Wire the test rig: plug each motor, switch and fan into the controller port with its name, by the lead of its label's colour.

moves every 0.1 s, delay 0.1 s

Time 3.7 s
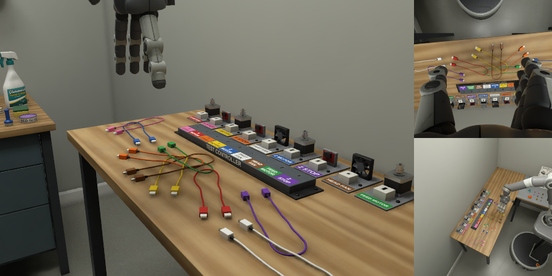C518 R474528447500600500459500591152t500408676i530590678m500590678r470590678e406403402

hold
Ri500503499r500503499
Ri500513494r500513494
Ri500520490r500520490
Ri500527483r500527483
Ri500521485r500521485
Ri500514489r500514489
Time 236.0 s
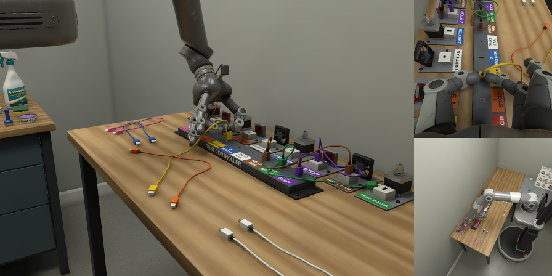C518 R517580509532569435412495452008t500482658i530595676m500514660r470595676e478454496

Rt500515491i500501499m500476485r500501499
R500502499501498498500t500522485i500503499m500466474r500503499
R499503498502496497500t500526481i500502499m500462467r500502499
R500505497501497498500t500527481i500500501m500461467r500500501
R500508497i500498501r500498501
R501509497t500527480
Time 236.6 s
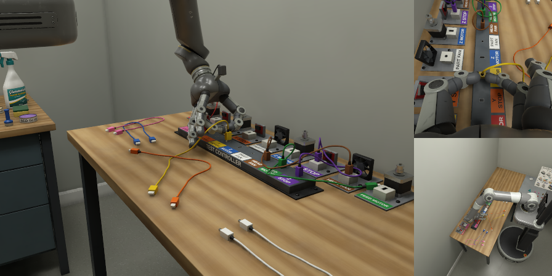C518 R517580509536569437414499449008t500482658i530597675m500514660r470597675e477452496

R501509497
R500507497
hold
hold
R501508497
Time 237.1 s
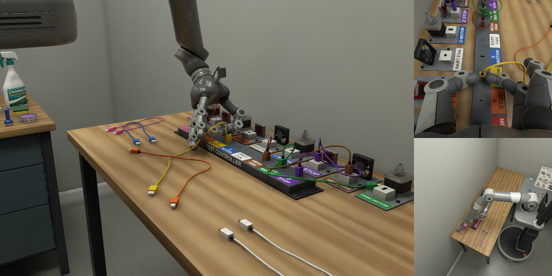C518 R517581509536569437414499449008t500483658i530595676m500514660r470595676e477454496

R501510497
hold
R501510497
R500508497
R500505498
hold
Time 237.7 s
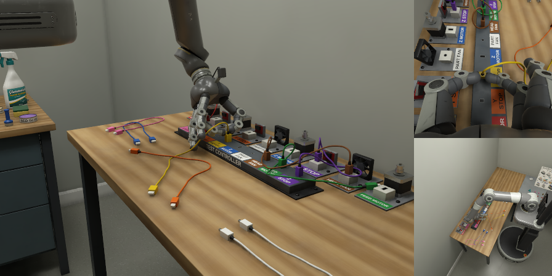C518 R517581509536569438414499449008t500483658i530595676m500514660r470595676e477454496

R500505499
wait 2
R500502499t500514491m500477486
R500500500t500499500m500499500
R500500501t500498500m500501500
R499499502t500497500m500503500
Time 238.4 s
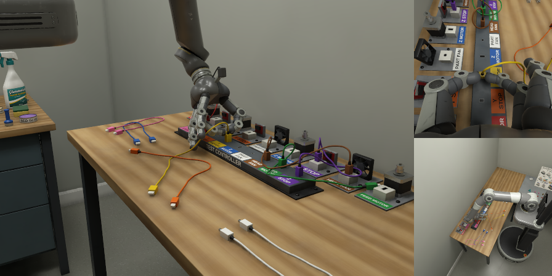C518 R517581509536569437414499449008t500482659i530595676m500514661r470595676e477453496

R498496504t500495500m500504500
R496492506t500495500i500510495m500506500r500510495
R494488511t500497500i500519490r500517491
R492483513500498500500i500519488r500517490
R492479505501487503500i500514490m500501500r500516489
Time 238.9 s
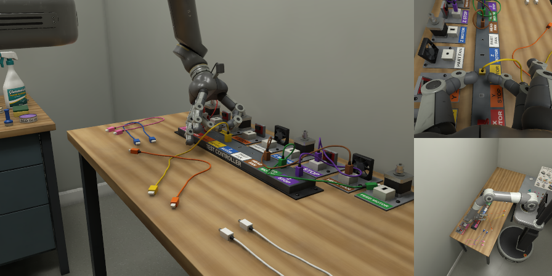C518 R515578512536569437414498449019t500478658i530605672m500520661r470604672e475452497

R492477493501476506500r500514490
R492478482500470507500i500507494r500510492e499449482
R492482475500469508500t500501500r500506495
R491486470499468509500
R491488464499468509500
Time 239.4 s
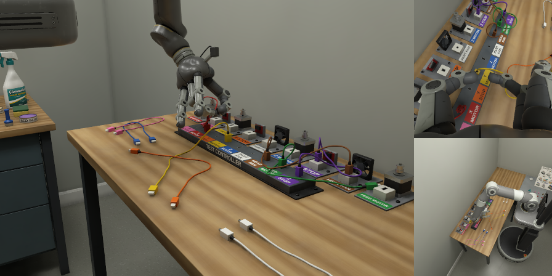C518 R511567508552574457444492417020t500477658i530614666m500520661r470623658e474429490

R490490460499468510500i500506495e501459469
R489491457498469512500e505463464
R489494454497469514500
R489496453497470515500i500506495
R488497452496471516500
